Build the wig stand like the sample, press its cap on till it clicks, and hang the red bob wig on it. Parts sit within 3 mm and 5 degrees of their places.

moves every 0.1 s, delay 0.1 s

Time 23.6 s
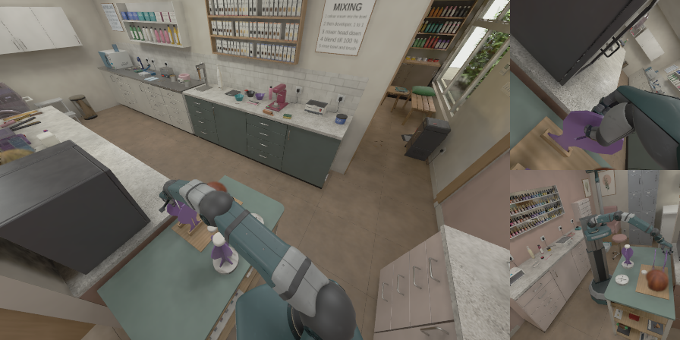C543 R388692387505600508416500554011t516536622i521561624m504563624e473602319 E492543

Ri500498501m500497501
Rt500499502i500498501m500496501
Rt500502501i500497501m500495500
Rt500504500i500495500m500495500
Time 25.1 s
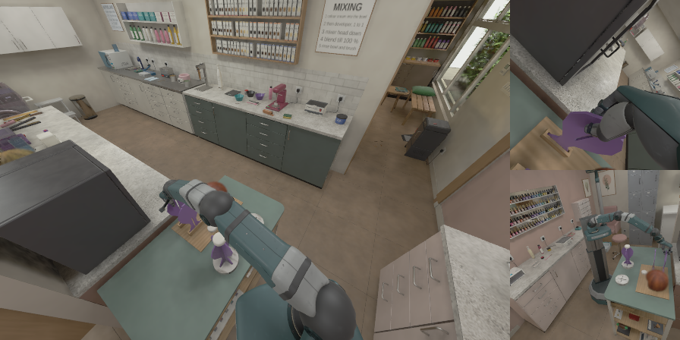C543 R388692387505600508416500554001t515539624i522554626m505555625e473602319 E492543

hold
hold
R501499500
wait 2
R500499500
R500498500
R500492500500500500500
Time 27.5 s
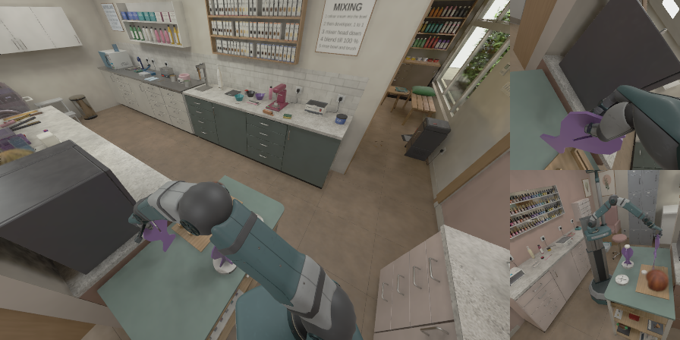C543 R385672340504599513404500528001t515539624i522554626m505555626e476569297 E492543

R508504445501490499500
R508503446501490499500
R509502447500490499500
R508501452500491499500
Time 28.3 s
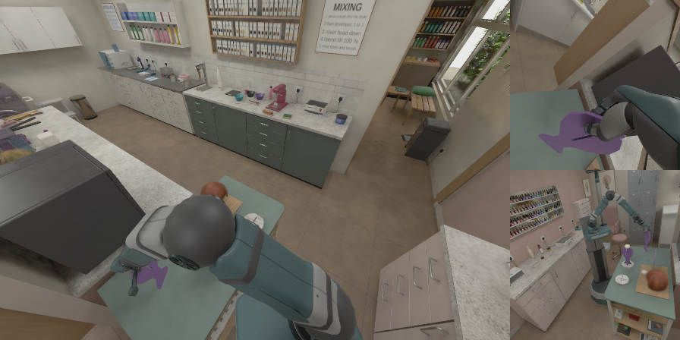C543 R391674302502599516400501504001t515539624i522554626m505555626e479559281 E492543

hold
hold
hold
R500499500 B500500498
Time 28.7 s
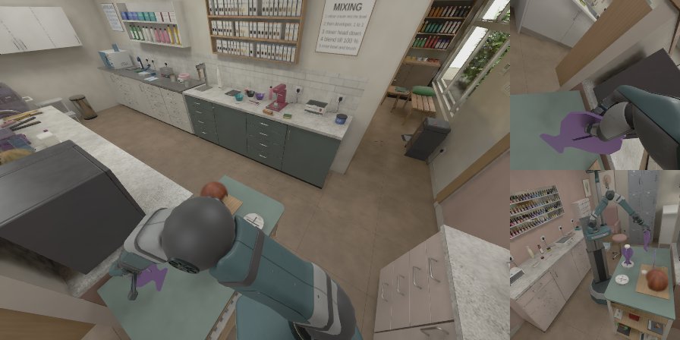C543 R391674300502599516400501503001t515539624i522554626m505555626e479558280 E492543

B500500493
B500500484
B500500475
R501499502 B500500466
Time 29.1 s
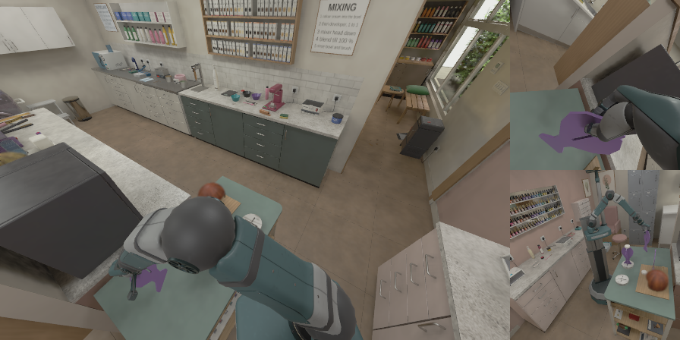C543 R391674300502599516400501503001t515539624i522554626m505555626e479558279 E492543

B501500459
B501500452
B500500444
Rt503518493 B500500438
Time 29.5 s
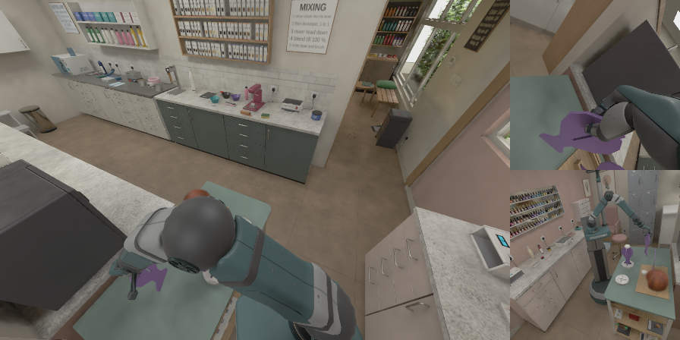C543 R391674300502599516400501503001t515539624i522554626m505555626e479558279 E492543

R501499501 B501500434
B501500429
B501500423
B501500420
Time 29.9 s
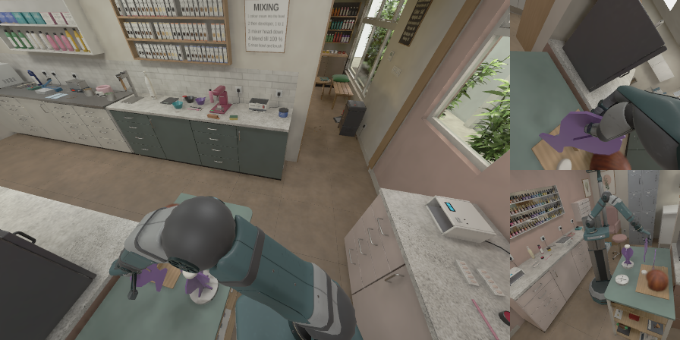C543 R391674301502599516400501503001t516539624i522554626m505555626e479558278 E492543

R501499501 B501500418
B501500416
B501500416
R501499501500500500500 B501500416
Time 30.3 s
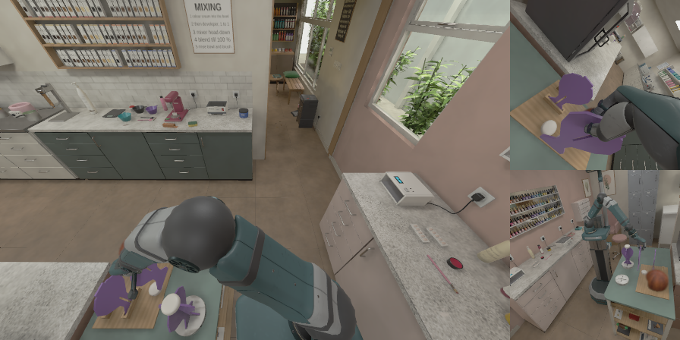C543 R391674301502599516400501503001t516539624i522554626m505555626e479558278 E492543

B501500417
B501501418
B501501421
R500500500 B501501425
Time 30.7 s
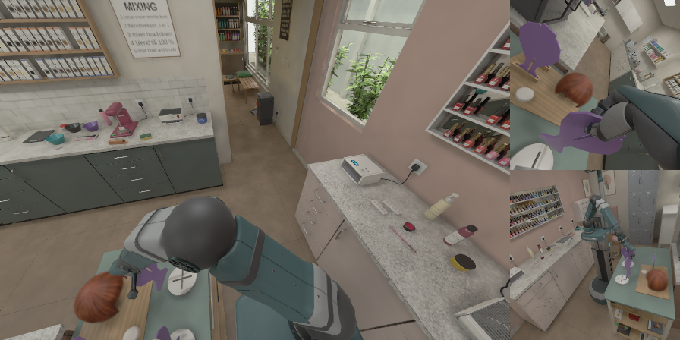C543 R391674301502599516400502503001t516539624i522554626m505555626e479558278 E492543

B501501429
B501501434
R501499500 B501501440
B501501447
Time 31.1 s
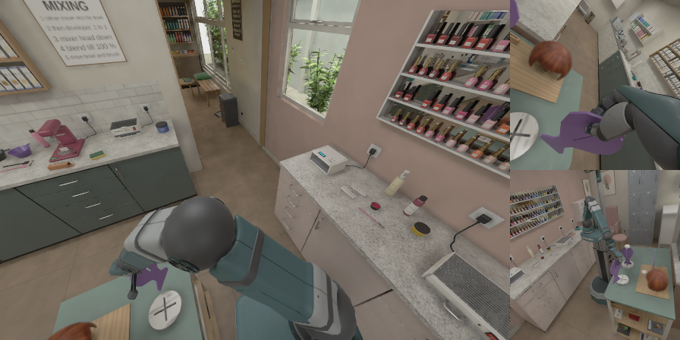C543 R391674301502599516400502503001t516539624i522554626m505555626e479558279 E492543

B501501454
R500499500 B501501461
B501501469
B501501477
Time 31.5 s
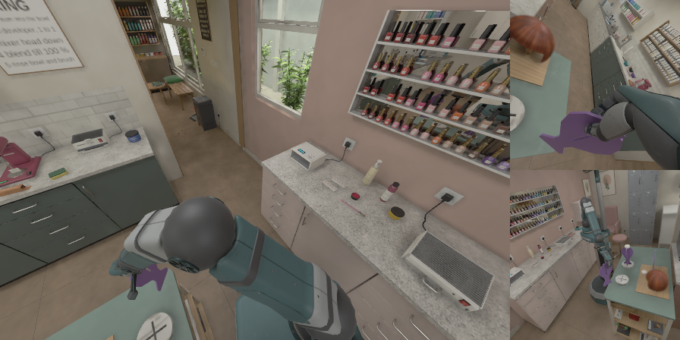C543 R391674301502599516400501503001t516539624i522554626m505555626e479558279 E492543

B501501486
R500499499
B505501507
B513501521
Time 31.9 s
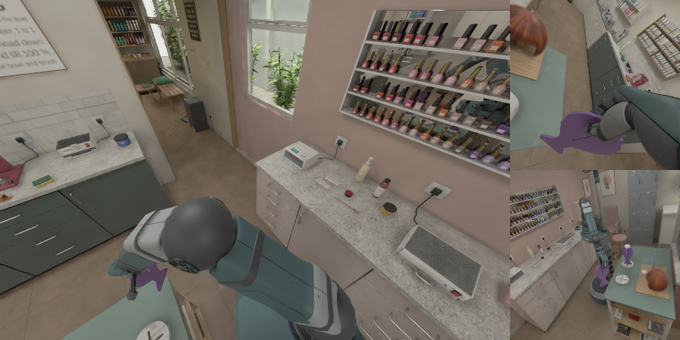C543 R391674300502599516400501503001t516539624i522554626m505555626e479558280 E492543

R500500500 B523502533
B531502541
B537502547
B542502555
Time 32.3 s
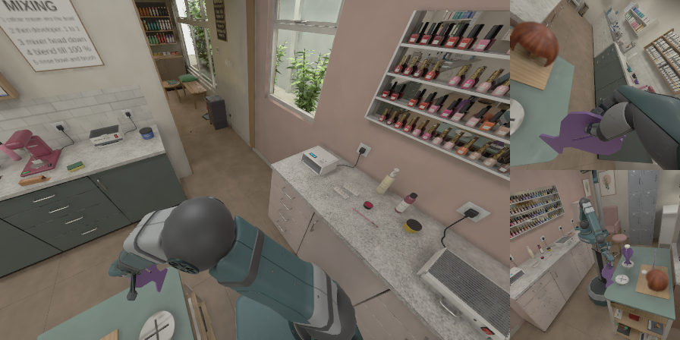C543 R391674300502599516400501503001t516539624i522554626m505555626e480558279 E492543

B545502562
R500500499 B546502565
B545502565
R500499500 B542502561
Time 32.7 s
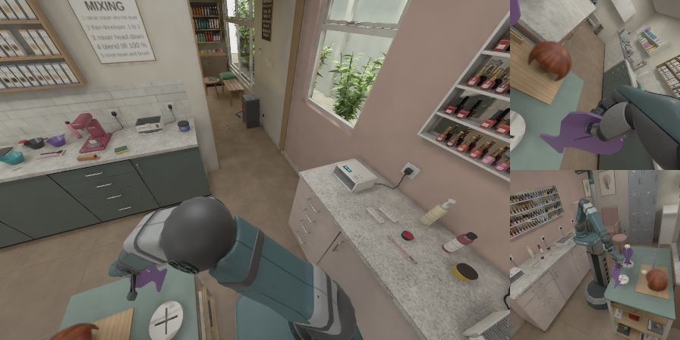C543 R391674300502599516400501503001t516539624i522554626m505555626e480558279 E492543

B537501554
B530501544
B522500533
B514500519
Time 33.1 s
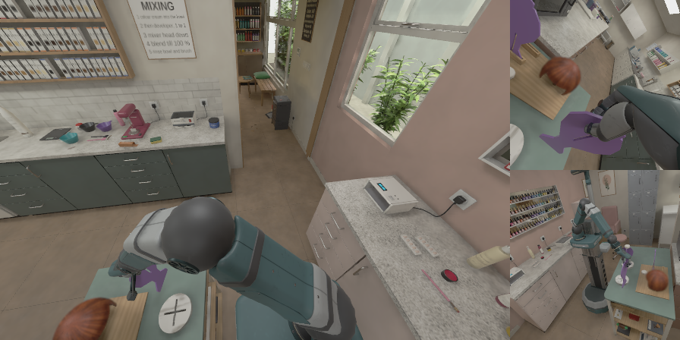C543 R391674300502599516400501503001t516539624i522554626m505555626e480558279 E492543

R501499500
R501499501
hold
hold
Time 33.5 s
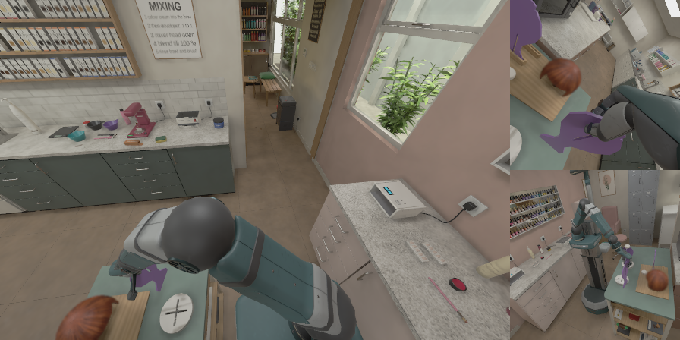C543 R391674300502599516400501503001t516539624i522554626m505555626e479558280 E492543

hold
hold
hold
hold
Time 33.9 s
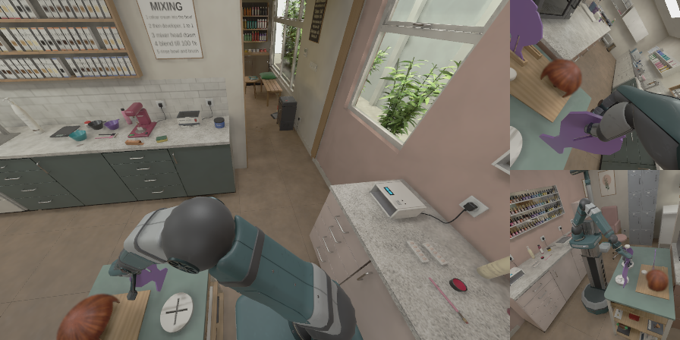C543 R391674300502599516400501503001t516539624i522554626m505555626e479558280 E492543

hold
hold
E502500
E517503
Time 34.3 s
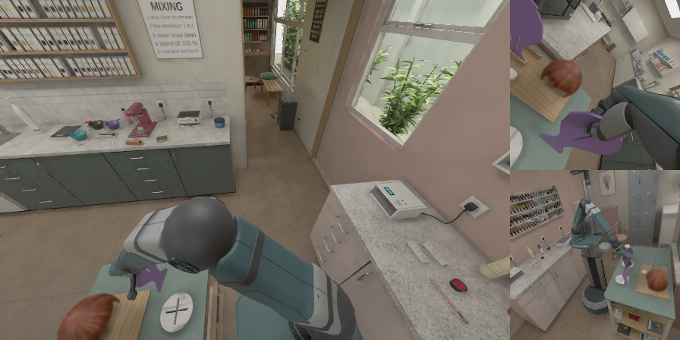C543 R391674300502599516400501503001t516539624i522554626m505555626e479558280 E492543

E544509
E578516
E609522
E634526
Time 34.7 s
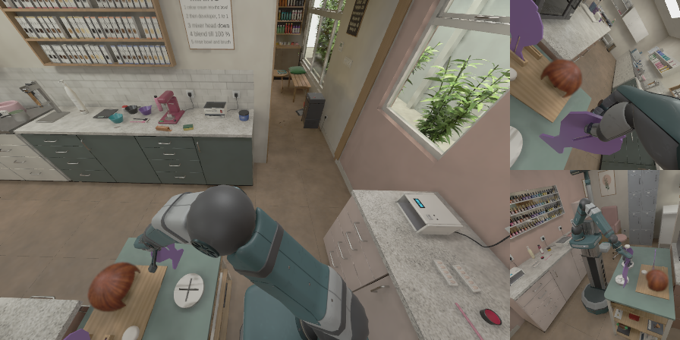C546 R407673321505599515403501523001t516539624i522554626m505555626e490557283 E503546

E648529
E652530
E644529
E625525
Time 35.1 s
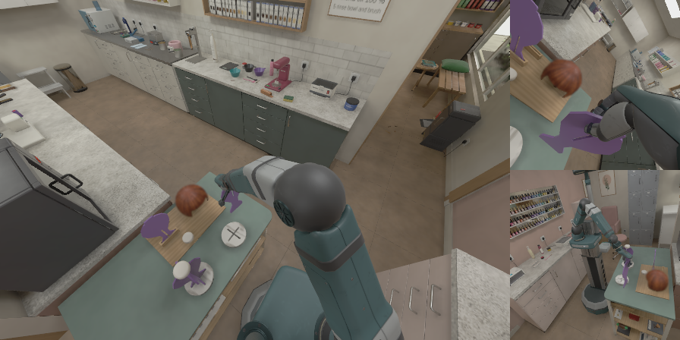C553 R476671358513599509434501575001t516539624i522554626m505555626e522555280 E539552

E596519
E560512
hold
hold
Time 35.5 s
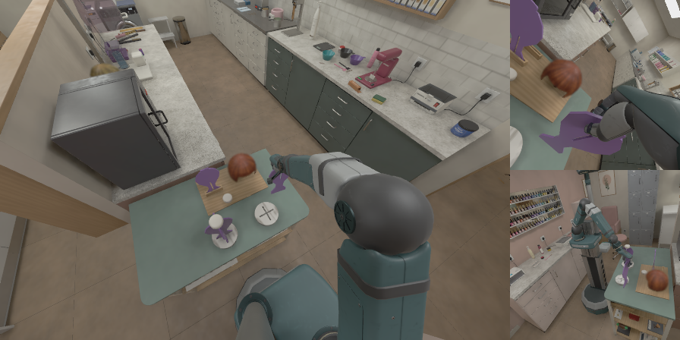C557 R527669358516599504468501595001t516539624i522554626m505555626e539554268 E562557

hold
hold
hold
hold
R496501493500499500500
